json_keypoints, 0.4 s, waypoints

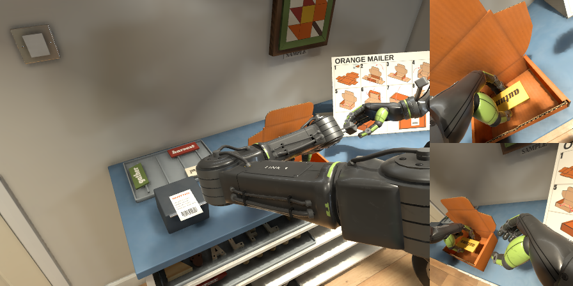R 425 -168 141, -2 81 -58, 100 3 0, 37, tips 15 21 124, 21 72 126, 3 72 126, -12 72 122, -27 75 109. L 444 30 52, -1 0 -100, -100 7 1, 40, tips 15 -19 124, 24 -73 125, 6 -74 125, -10 -43 56, -22 -42 51. Base. Camera -55 514 620, 75 -33 -58, -42 -90 -4
{"right": {"points": [427.2, -266.0, 210.1, 396.3, -169.0, 140.6, 453.0, -167.5, 140.6], "thumb": [15.0, 20.5, 124.1], "index": [21.0, 72.4, 125.8], "middle": [3.4, 72.1, 125.5], "ring": [-12.2, 72.5, 121.7], "little": [-27.3, 74.7, 108.7]}, "left": {"points": [445.4, 29.9, 172.3, 414.6, 32.0, 52.5, 474.4, 27.8, 52.1], "thumb": [15.2, -18.8, 124.5], "index": [24.2, -73.4, 125.4], "middle": [6.2, -74.0, 125.2], "ring": [-10.3, -42.9, 55.5], "little": [-22.1, -42.0, 50.7]}, "base": [0.0, 0.0, 0.000]}

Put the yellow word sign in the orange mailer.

{"right": {"points": [427.1, -265.3, 210.6, 396.2, -168.3, 141.0, 453.0, -166.8, 141.0], "thumb": [15.0, 19.8, 124.2], "middle": [3.4, 72.3, 125.6], "ring": [-12.2, 72.3, 121.8]}, "left": {"points": [444.6, 30.6, 136.7, 421.7, 31.7, 16.8, 466.4, 28.5, 16.6], "thumb": [16.1, -36.3, 120.5], "index": [23.3, -64.6, 123.7], "middle": [6.4, -65.4, 122.9], "ring": [-10.5, -43.2, 55.2], "little": [-21.4, -41.2, 51.3]}}
